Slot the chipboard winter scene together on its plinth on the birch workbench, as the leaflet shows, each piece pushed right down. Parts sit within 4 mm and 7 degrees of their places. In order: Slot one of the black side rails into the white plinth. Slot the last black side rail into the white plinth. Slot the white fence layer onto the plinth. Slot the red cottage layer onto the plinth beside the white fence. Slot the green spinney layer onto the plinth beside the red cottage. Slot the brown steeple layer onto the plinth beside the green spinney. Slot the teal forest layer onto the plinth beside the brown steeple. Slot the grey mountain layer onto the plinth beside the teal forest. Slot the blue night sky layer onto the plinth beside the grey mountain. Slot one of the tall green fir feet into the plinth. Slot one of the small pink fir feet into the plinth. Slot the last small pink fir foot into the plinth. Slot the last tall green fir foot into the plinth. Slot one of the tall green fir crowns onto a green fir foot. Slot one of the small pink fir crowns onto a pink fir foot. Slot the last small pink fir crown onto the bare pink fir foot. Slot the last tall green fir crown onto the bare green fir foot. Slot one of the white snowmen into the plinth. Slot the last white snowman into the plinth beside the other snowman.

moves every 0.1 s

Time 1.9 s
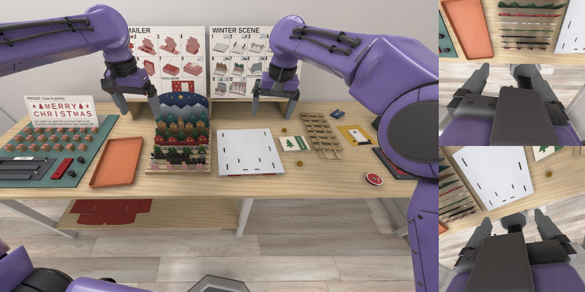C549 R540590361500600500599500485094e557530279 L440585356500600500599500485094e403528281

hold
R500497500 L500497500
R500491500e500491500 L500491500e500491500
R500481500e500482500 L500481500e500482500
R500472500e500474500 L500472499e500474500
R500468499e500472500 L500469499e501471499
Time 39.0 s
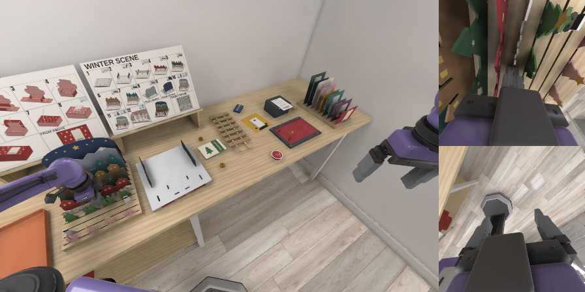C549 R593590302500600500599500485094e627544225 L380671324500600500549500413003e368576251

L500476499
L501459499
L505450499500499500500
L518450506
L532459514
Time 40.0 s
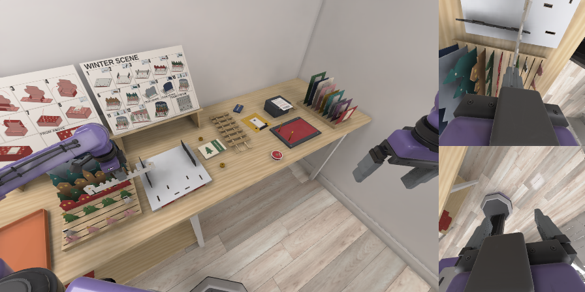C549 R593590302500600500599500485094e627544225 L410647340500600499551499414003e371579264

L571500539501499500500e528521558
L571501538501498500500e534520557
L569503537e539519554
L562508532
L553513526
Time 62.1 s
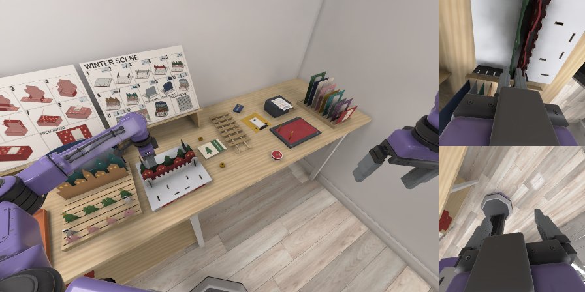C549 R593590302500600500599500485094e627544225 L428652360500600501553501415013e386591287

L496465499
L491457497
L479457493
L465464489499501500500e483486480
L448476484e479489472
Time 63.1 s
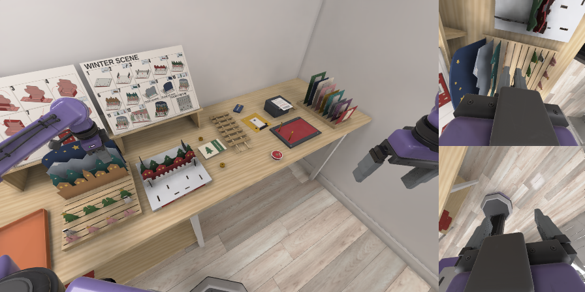C549 R593590302500600500599500485094e627544225 L391633348500600500551500414013e373579268

L436503481
L444504483
L458507487500501501500
L472508491
L486507496
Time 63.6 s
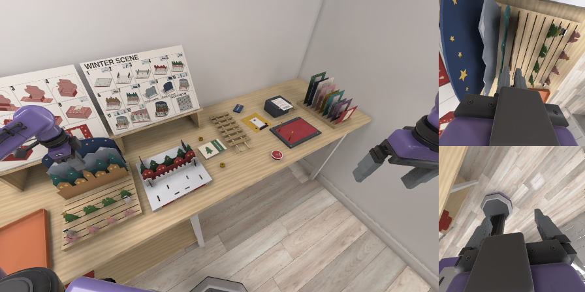C549 R593590302500600500599500485094e627544225 L371635342500600500549500413013e370576259

hold
hold
hold
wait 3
L500505500
L500511499
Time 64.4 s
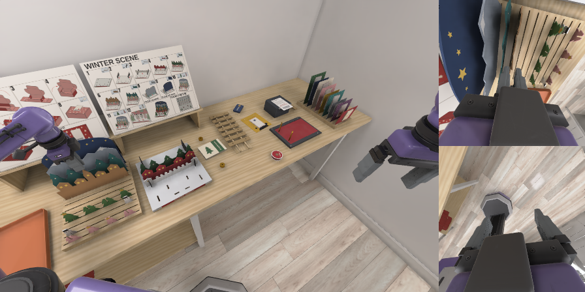C549 R593590302500600500599500485094e627544225 L370636342500600500549500413013e370576258

L500519499
L500522500
L500521500
L499517500
hold
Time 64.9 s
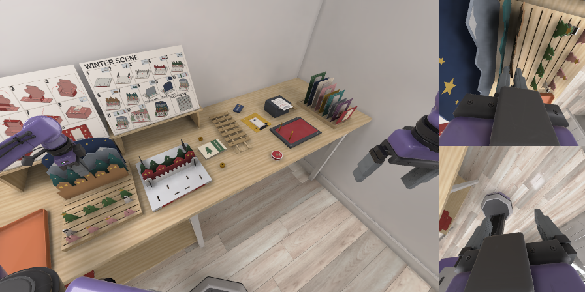C549 R593590302500600500599500485094e627544225 L370644342500600500549500413013e370577259

hold
hold
L501500500
L501500500501500500487
hold
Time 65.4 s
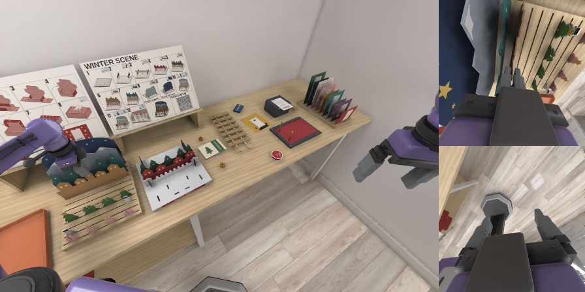C549 R593590302500600500599500485094e627544225 L370646342500600500549500413003e370577259

hold
hold
L499500500
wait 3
L500489500
L501477500
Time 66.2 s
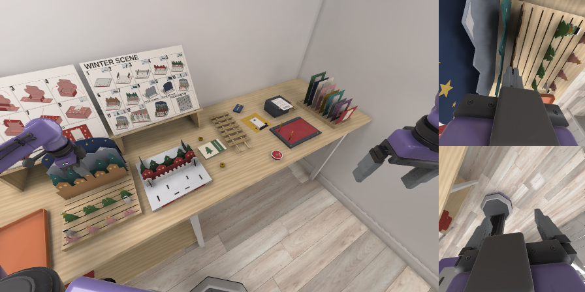C549 R593590302500600500599500485094e627544225 L370644342500600500549501413003e370577259

L502459499
L505450499
L517450504
L532457512
L550471523499499500500
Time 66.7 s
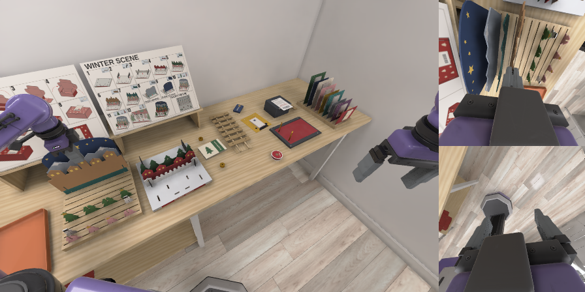C549 R593590302500600500599500485094e627544226 L375626343500600501550501413003e370576259

Re500500501 L563483530e514511541
L570493535e519514548
L573498535500499499500e523515548
L573499535e528512550
L573499535500498499500e533511549
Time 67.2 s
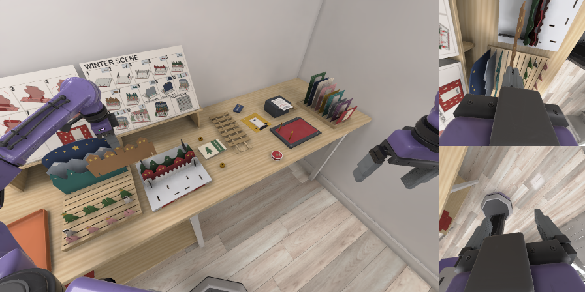C549 R593590302500600500599500485094e627544225 L407622359500600500551500414003e378581278

L572501534
L570503533
L564508529501499500500
L555513523e535508530
L538518514
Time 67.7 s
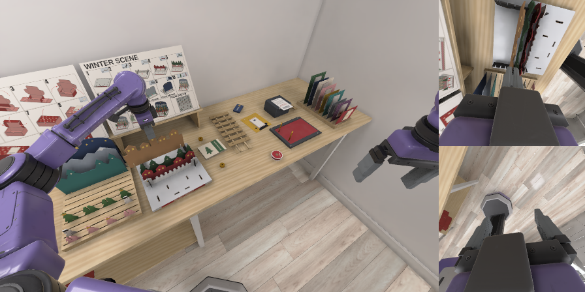C549 R593590302500600500599500485094e627544225 L434625371500600500553500415003e394584297

L524520506
L510515501
hold
L500502500
hold
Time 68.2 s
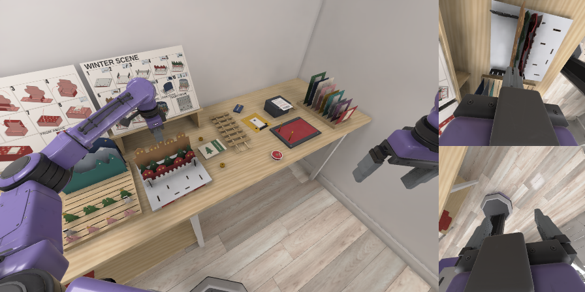C549 R593590302500600500599500485094e627544225 L439630373500600500553500415003e398586300

L500500500
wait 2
L500501500
L500503500500499501500
L500508500
L500513500
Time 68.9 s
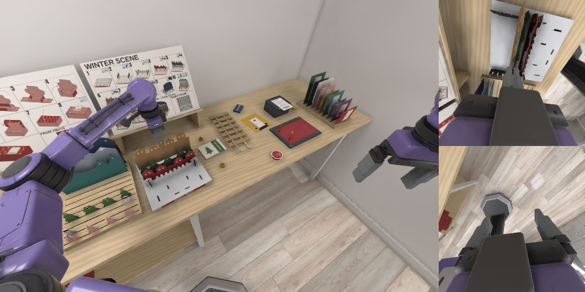C549 R593590302500600500599500485094e627544225 L439631373500600500553500416003e398587300

L500517500
L500518500
L500518500
L500518500e501509499
L500517500e501510498
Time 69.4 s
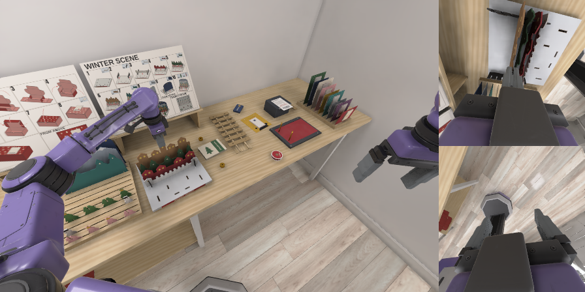C549 R593590302500600500599500485094e627544225 L439639373499600500553500415003e398589299

L500516500
hold
hold
L500502499
hold
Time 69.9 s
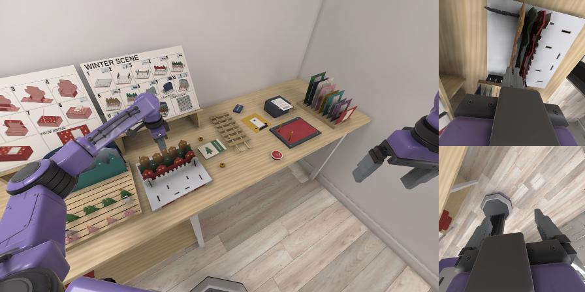C549 R593590302500600500599500485094e627544226 L439643373499600500553501415003e398592299

hold
L499502500499500500511
hold
hold
hold
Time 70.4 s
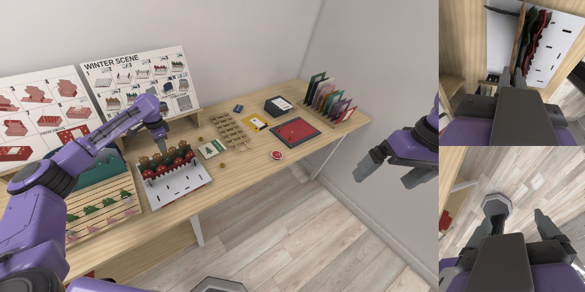C549 R593590302500600500599500485094e627544225 L438643373499600500553500415014e399592299

hold
hold
hold
L500490500
L500478500
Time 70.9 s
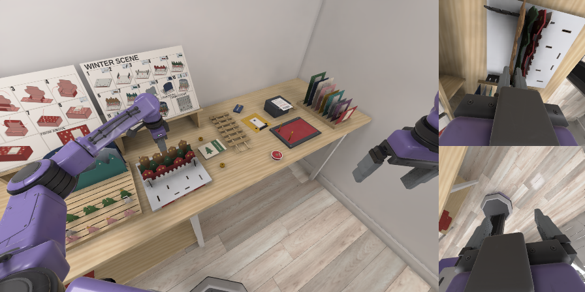C549 R593590302500600500599500485094e627544225 L438643373499600500553500415014e399591299

L498462499
L493453497e495483500
L481454493
L466462488500501500500
L449477482
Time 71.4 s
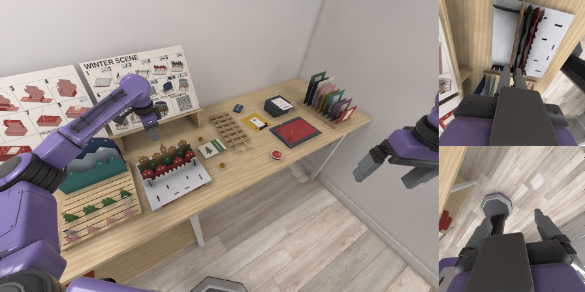C549 R593590302500600500599500485094e627544225 L433625371499600500553500415014e394584298

L437490477
L430502474500501500500e462498459
L427509473e465500457
L427512473499501500500e469498456
L428512473499501500500e473493457
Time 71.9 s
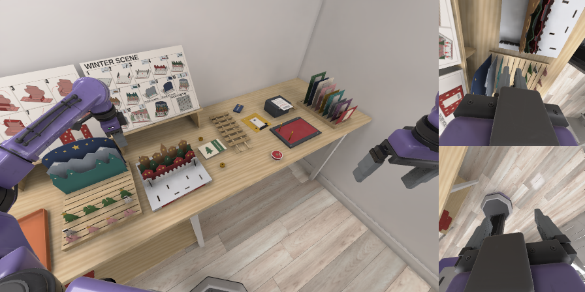C549 R593590302500600500599500485094e627544225 L408624361500600501552501415014e379582281

L428512473e478492460
L428512473500501500500
L428513473500501500500
L430513474
L435513476500501500500
